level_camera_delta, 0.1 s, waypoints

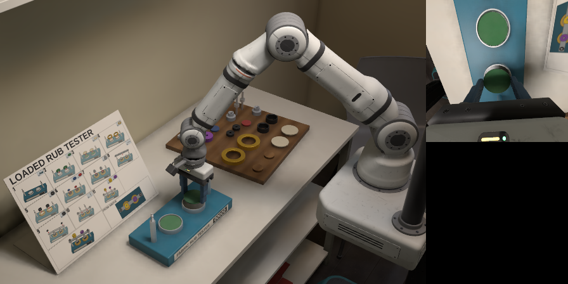R -49 1114 1280, 0 100 1, -81 -1 59, 60. Base. Camera 1203, 0 58 81, 100 -1 0

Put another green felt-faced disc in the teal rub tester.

R498520500499500499491 B501500500
